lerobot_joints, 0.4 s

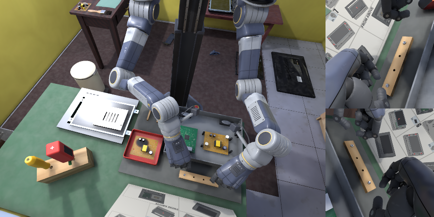R joints 18 52 -57 79 35 -70 15, 596 -25 933, 3 2 -100, 88 47 3, 7, tips 18 31 106, 18 63 108, 6 43 74, -10 40 66, -22 39 60. L joints 10 51 -17 58 39 -80 -43, 640 125 918, 0 0 -100, -64 76 0, 7, tips 17 -31 107, 18 -63 108, 6 -43 74, -10 -41 66, -21 -39 60. Torso joints 601. Base. Camera 760 -86 1576, -52 -3 -86, -8 100 1
{"right_j1.pos": 17.6, "right_j2.pos": 52.5, "right_j3.pos": -57.2, "right_j4.pos": 78.9, "right_j5.pos": 34.8, "right_j6.pos": -69.8, "right_j7.pos": 14.6, "right_grip.pos": 8, "right_thumb_x.pos": 17.7, "right_thumb_y.pos": 31.0, "right_thumb_z.pos": 106.3, "right_index_x.pos": 18.1, "right_index_y.pos": 63.3, "right_index_z.pos": 107.7, "right_middle_x.pos": 6.1, "right_middle_y.pos": 43.4, "right_middle_z.pos": 74.2, "right_ring_x.pos": -10.0, "right_ring_y.pos": 40.0, "right_ring_z.pos": 66.3, "right_little_x.pos": -21.5, "right_little_y.pos": 39.4, "right_little_z.pos": 59.9, "left_j1.pos": 9.6, "left_j2.pos": 50.8, "left_j3.pos": -16.6, "left_j4.pos": 58.1, "left_j5.pos": 39.1, "left_j6.pos": -80.1, "left_j7.pos": -42.9, "left_grip.pos": 7, "left_thumb_x.pos": 17.5, "left_thumb_y.pos": -31.1, "left_thumb_z.pos": 106.7, "left_index_x.pos": 18.2, "left_index_y.pos": -62.9, "left_index_z.pos": 108.2, "left_middle_x.pos": 6.2, "left_middle_y.pos": -43.4, "left_middle_z.pos": 73.9, "left_ring_x.pos": -10.1, "left_ring_y.pos": -40.6, "left_ring_z.pos": 66.0, "left_little_x.pos": -21.4, "left_little_y.pos": -39.2, "left_little_z.pos": 59.5, "t1.pos": 600.8, "forward.pos": 0.0, "left.pos": 0.0, "turn_left.pos": 0.0}

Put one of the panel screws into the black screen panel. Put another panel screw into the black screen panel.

{"right_j1.pos": 10.2, "right_j2.pos": 58.8, "right_j3.pos": -55.8, "right_j4.pos": 61.9, "right_j5.pos": 42.7, "right_j6.pos": -63.2, "right_j7.pos": 5.6, "right_grip.pos": 8, "right_thumb_x.pos": 17.5, "right_thumb_y.pos": 30.8, "right_thumb_z.pos": 106.2, "right_index_x.pos": 17.9, "right_index_y.pos": 62.9, "right_index_z.pos": 107.9, "right_middle_x.pos": 6.0, "right_middle_y.pos": 43.8, "right_middle_z.pos": 74.5, "right_ring_x.pos": -10.0, "right_ring_y.pos": 40.1, "right_ring_z.pos": 65.8, "right_little_x.pos": -21.2, "right_little_y.pos": 39.5, "right_little_z.pos": 60.1, "left_j1.pos": 7.7, "left_j2.pos": 54.9, "left_j3.pos": -16.3, "left_j4.pos": 50.8, "left_j5.pos": 40.1, "left_j6.pos": -77.7, "left_j7.pos": -45.3, "left_grip.pos": 8, "left_thumb_x.pos": 17.5, "left_thumb_y.pos": -30.9, "left_thumb_z.pos": 105.9, "left_index_x.pos": 18.1, "left_index_y.pos": -62.4, "left_index_z.pos": 107.7, "left_middle_x.pos": 5.8, "left_middle_y.pos": -43.8, "left_middle_z.pos": 73.4, "left_ring_x.pos": -10.1, "left_ring_y.pos": -40.6, "left_ring_z.pos": 66.0, "left_little_x.pos": -21.2, "left_little_y.pos": -39.2, "left_little_z.pos": 59.6, "t1.pos": 600.3, "forward.pos": 0.1, "left.pos": -0.2, "turn_left.pos": 0.0}
